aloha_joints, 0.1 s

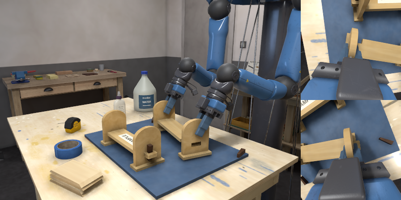R joints -17 -1 115 -13 -86 31, 511 -134 107, 49 -8 -87, -26 -96 -6, 18. L joints -8 8 103 3 -81 -6, 582 130 104, 49 -13 -86, -25 -97 0, 18. Torso joints 805. Base. Camera 1161 676 412, -56 -80 -24, -82 58 -2
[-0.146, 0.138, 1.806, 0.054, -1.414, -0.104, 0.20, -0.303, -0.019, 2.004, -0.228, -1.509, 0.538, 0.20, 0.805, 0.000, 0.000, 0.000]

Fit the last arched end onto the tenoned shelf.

[-0.185, 0.132, 1.817, 0.043, -1.417, -0.068, 0.00, -0.319, -0.015, 2.003, -0.249, -1.515, 0.546, 0.00, 0.806, 0.000, 0.000, 0.000]
